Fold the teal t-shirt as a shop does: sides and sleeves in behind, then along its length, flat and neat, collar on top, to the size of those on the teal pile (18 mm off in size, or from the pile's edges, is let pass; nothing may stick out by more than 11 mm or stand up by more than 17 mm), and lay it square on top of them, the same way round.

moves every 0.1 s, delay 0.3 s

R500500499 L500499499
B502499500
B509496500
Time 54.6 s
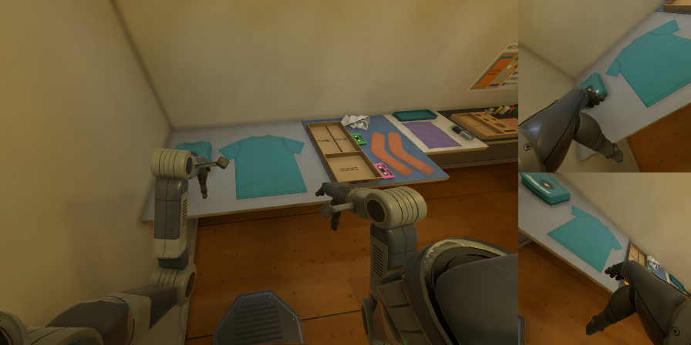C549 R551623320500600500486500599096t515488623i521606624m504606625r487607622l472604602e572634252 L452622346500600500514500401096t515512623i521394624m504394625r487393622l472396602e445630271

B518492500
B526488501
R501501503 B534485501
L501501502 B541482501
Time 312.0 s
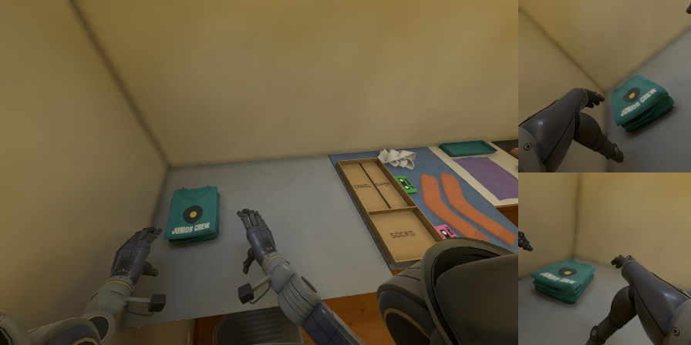C548 R485640302446579528488460591096t515464606i521629607m504630608r488630604l470624585e571618208 L420641293492591539512540409096t515513623i521394624m504394626r487393622l472395602e462608182

hold
hold
hold
hold
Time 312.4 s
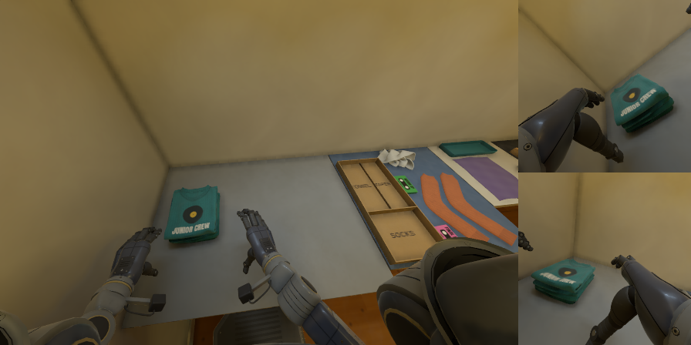C548 R485640302446579528488460591096t515464606i521629607m504630608r488630604l470624585e571618208 L420641293492591539512540409096t515513623i521394624m504394626r487393622l472395602e462608182

hold
hold
hold
hold
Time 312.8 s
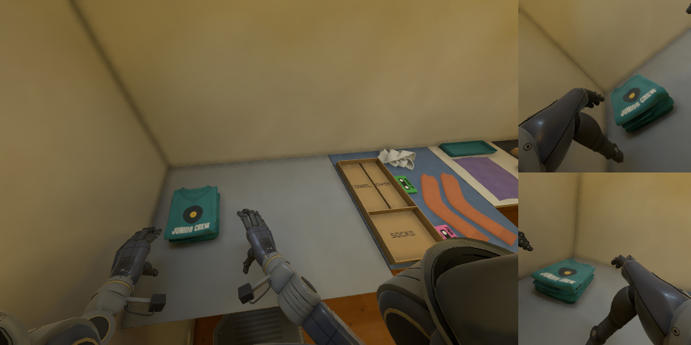C548 R485640302446579528488460591096t515464606i521629607m504630608r488630604l470624585e571618208 L420641293492591539512540409096t515513623i521394624m504394626r487393622l472395602e462608182

done
